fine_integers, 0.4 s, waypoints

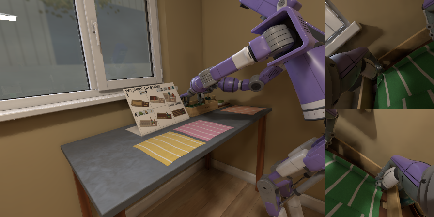R 727 -128 61, 25 0 -97, 97 0 25, 0, tips 14 37 124, 22 48 125, 3 46 124, -13 47 121. L 728 61 62, 25 0 -97, -97 1 -25, 0, tips 11 -48 121, 22 -47 124, 4 -58 126, -12 -48 122. Base. Camera -180 970 329, 78 -59 -21, -61 -79 -8
72662,-12781,6100,20908,20836,2622,0,1386,3736,12395,2160,4818,12498,262,4609,12446,-1276,4665,12118,72828,6070,6165,-20808,20952,-2636,0,1122,-4760,12091,2177,-4744,12404,381,-5764,12584,-1215,-4768,12184,0,0,0

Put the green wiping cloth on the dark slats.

73332,-12876,5765,20850,20761,2729,57,1805,6593,11104,1871,3106,11655,444,3991,12123,-1273,4650,12110,73521,6094,5786,-20741,20895,-2755,0,1846,-6575,11141,1932,-3487,11758,436,-4814,12151,-1215,-4763,12185,2,1,-1
